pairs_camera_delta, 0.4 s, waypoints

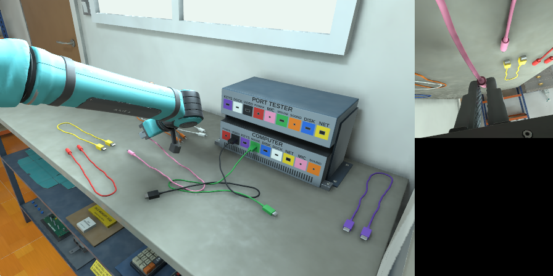R -197 -14 875, -63 28 72, -64 35 -69, 9. Base. Camera 465, 1 -89 -46

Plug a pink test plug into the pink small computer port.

position x=+116 y=+9 z=-54 rotation rx=-0.7 ry=+23.0 rz=+11.6 grip=-9 | base forward=+0 left=+0 turn_left=+0.0
